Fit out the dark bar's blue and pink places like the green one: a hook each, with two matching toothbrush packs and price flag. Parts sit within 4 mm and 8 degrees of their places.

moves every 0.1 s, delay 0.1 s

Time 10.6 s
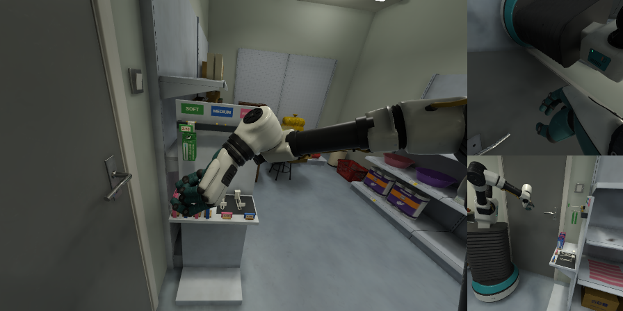C524 R477559325409538516507554416022t515528624i524565625m506565625r490540567l479539560e580504294 E465516

R493510503485509509500
R494510503485510509500
R495510503486510510500
R498510504486510510500
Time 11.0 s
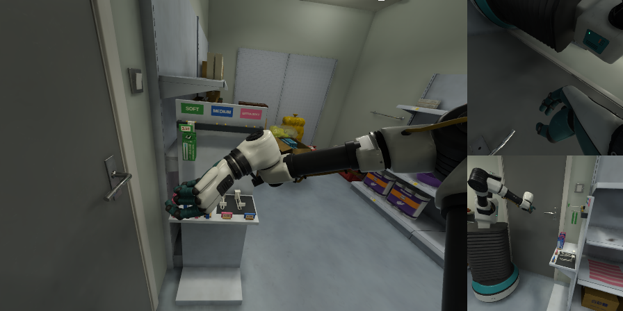C524 R474564326407530521490534407022t515528624i524565625m506565625r490540567l479539560e584513300 E465516

R500510505486511510500
R502511506487511510500
R503511506487511510500
R504512506487512510500
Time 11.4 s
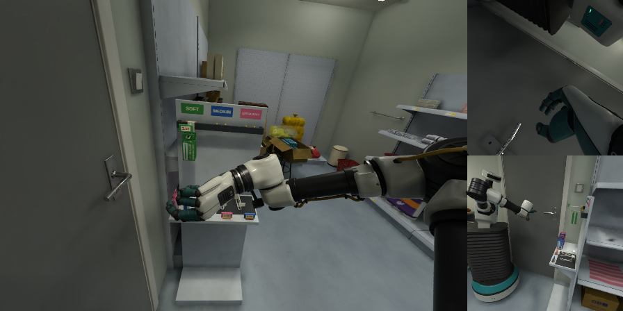C524 R475569330407521530472513405022t515528624i524565625m506565625r490540567l479539560e592527303 E465516

R505512506487512509500
R507512507488512509500
R507512507488512509500
R508513506488513509500
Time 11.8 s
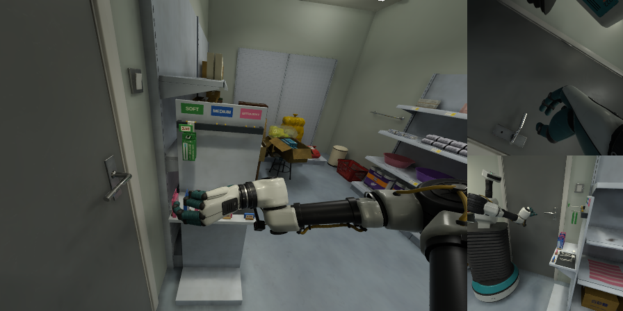C524 R478574334411516543456491411022t515528624i524565625m506565625r490540567l479539560e601546303 E465516

R508514506488513508500
R508514506488513508500
R507514506487513507500
R507515507487513507500
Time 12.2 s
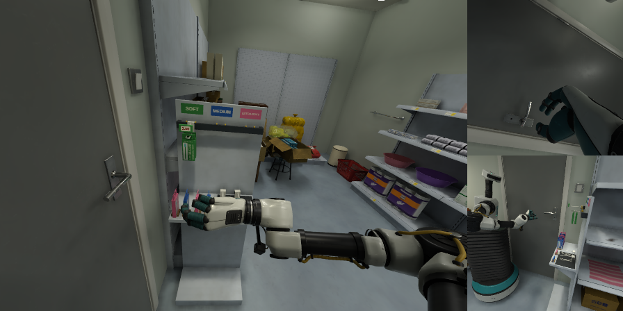C524 R482580337419515556442470424022t515528624i524565625m506565625r490540567l479539560e607570296 E465516

R507515508487513507500
R506515510487514506500
R506515512486514505500
R505514515486513505500
